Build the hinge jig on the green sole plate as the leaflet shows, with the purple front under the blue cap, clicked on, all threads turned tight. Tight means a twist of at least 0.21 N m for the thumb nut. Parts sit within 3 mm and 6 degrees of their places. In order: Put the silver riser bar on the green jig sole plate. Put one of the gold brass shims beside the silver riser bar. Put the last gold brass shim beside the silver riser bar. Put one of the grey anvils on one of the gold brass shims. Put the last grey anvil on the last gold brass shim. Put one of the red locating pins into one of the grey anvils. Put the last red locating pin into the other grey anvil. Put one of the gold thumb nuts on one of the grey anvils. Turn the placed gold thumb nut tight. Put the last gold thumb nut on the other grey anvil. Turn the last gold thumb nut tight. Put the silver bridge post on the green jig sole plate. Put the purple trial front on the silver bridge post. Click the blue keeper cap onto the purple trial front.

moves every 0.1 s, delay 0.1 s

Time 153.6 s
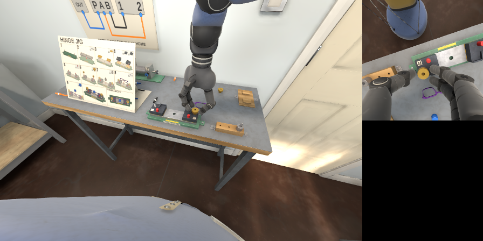C549 R516585342499600499416499554032t500472677i515526678m485527678e615468305

R499499500500452500500e494491496
R498499501500453500500
R498499501500453499500e493491496
R499500501499453499500
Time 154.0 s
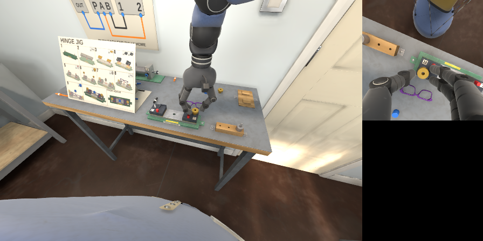C549 R516585342499600499401499485032t500472677i515526678m485527678e613464303

R498499501499453500500e492490495
R498499500500453500500
R498499499500452500500
R497498500500451500500e492490494
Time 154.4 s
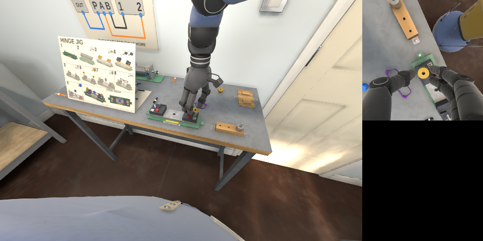C549 R516585342501600499435500424032t500472677i515526678m485527678e609459301

R497499500500450500500m500499500
R498499499500450499500e491489493
R498499499500451500500
R498499499499452500500e493490493
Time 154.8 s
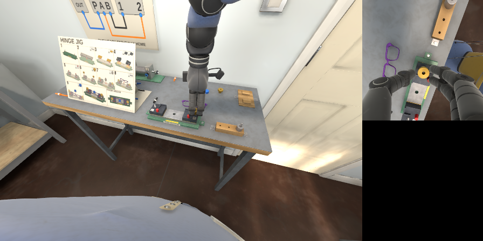C549 R515585343502600500504500400031t500472677i515526678m485527678e605455298

R498499499499451500500
R497498499500450500500e492490492
R498499499500451500500
R498499498500451500500e495491492
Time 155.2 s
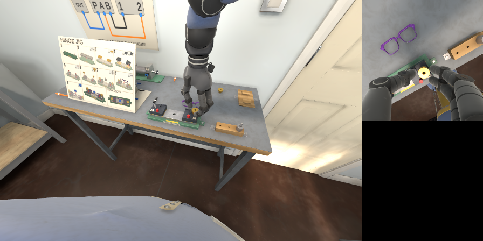C549 R515585342502600500570499429031t500472677i515526678m485526678e601450295

R499499498500451500500
R499499498500451500500e495492492
R499499498499451500500
R499499498499451500500e495493492
